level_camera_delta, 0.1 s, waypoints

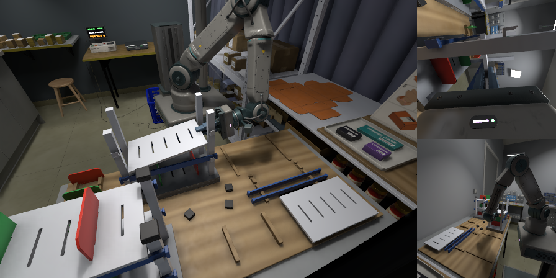R -37 397 533, -93 15 -33, -15 -99 -2, 8. Base. Camera 1420, -1 63 78, 100 1 0

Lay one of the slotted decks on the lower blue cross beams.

R501508500497500504492 B500500500
